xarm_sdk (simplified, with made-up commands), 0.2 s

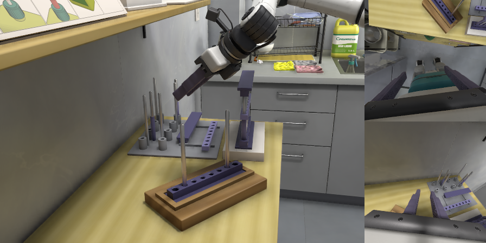R 574 -237 240, 61 -45 -65, -60 -80 0, 34. L 210 35 327, 0 0 -100, 0 -100 0, 128. Camera 600 649 493, -2 -94 -35, -100 4 -4
right.set_servo_cartesian([573.7, -237.0, 240.1, -179.9, -49.3, -36.9])
right.set_gripper_position(227)
left.set_servo_cartesian([210.5, 34.8, 327.4, 179.9, 0.1, 0.0])
left.set_gripper_position(850)

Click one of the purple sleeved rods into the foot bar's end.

right.set_servo_cartesian([567.8, -290.4, 236.0, -180.0, -48.3, -34.8])
left.set_servo_cartesian([210.5, 34.4, 327.2, 180.0, 0.0, 0.0])
